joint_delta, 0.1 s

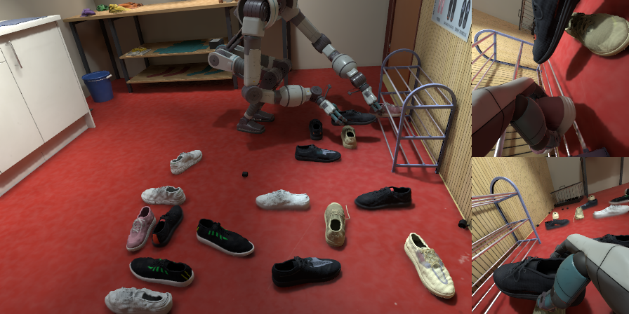R joints 40 12 -39 97 -55 -71 149, 669 -83 156, 74 18 -65, 24 -97 1, 68, tips 22 7 154, 30 93 155, 6 98 154. L joints 78 35 -66 79 14 -20 -13, 861 155 127, 58 23 -78, -38 93 -1, 58, tips 21 -19 153, 30 -98 154, 6 -96 154. Torso joints 51. Base. Camera 997 -2098 1109, -43 74 -51, 89 44 -11

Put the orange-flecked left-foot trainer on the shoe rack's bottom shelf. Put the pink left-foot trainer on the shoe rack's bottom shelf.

R556483495451526504493485t503525499i500484497m500494499 L537485460440545534488485t501486499i500509499m500504499 B500500500
